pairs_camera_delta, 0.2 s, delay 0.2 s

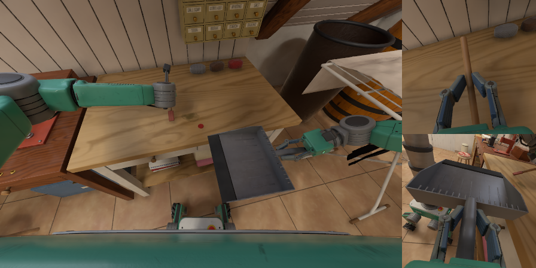R 288 68 477, -89 37 28, -16 -81 56, 22. L -157 -221 635, -17 -42 89, 98 -15 12, 14. Base. Head 0 55. Camera 497, 0 -57 -82

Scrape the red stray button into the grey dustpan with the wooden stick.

R: position x=-44 y=+42 z=+33 rotation rx=-0.5 ry=-3.1 rz=-3.2 grip=-22 | L: position x=+7 y=-2 z=+0 rotation rx=+0.4 ry=-1.1 rz=-2.3 grip=-13 | base forward=+0 left=+0 turn_left=+0.0
